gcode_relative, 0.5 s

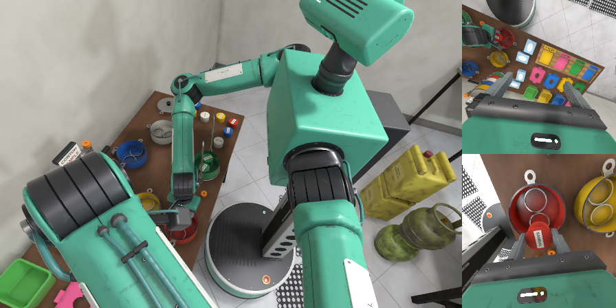R 392 114 863, 0 1 -100, 97 -24 0, 53. L 427 404 1313, 1 1 -100, 0 100 1, 110. Base. Camera 303 505 1747, -7 -62 -78, -99 -6 13

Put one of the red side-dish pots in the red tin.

T1 G91 G1 X1.6 Y-0.6 Z-45.5 A0.3 B-0.2 C-0.5 S44.8
